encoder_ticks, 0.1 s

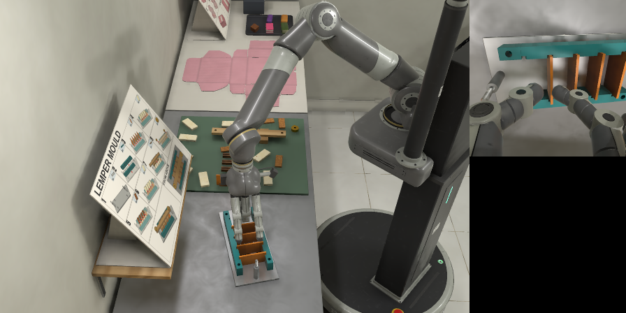R joints -38 48 46 94 -51 59 -62, 235 572 97, -9 7 -99, -78 62 12, 10, tips 0 -18 176, 30 114 166, 0 16 179, -30 111 167. Torso joints 710. Base. Camera -472 1307 1269, 52 -52 -68, -72 -70 -2
1617,2598,2571,3123,1472,2720,1340,10,0,-18,176,30,114,166,0,16,179,-30,111,167,710,0,0,2048

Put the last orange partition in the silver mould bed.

1641,2538,2549,3171,1519,2683,1511,10,0,-18,176,30,124,158,0,16,178,-30,122,159,710,0,0,2048
